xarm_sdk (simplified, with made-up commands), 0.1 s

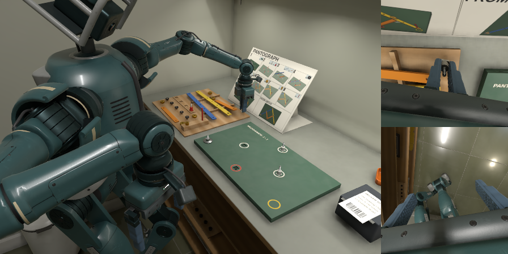R 311 -312 231, -1 0 -100, -38 -92 0, 110. L 430 571 43, 0 0 -100, 49 -87 0, 14. Base. Camera 466 -663 676, -20 83 -52, 97 22 -3
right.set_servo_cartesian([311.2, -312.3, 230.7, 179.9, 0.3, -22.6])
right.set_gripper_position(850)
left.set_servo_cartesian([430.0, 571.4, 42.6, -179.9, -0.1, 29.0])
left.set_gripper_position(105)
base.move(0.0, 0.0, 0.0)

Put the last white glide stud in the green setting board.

right.set_servo_cartesian([311.0, -312.5, 230.8, 179.9, 0.3, -22.6])
left.set_servo_cartesian([431.6, 542.0, 64.6, -179.9, -0.1, 21.4])
left.set_gripper_position(0)
base.move(-0.1, -0.1, 0.0)
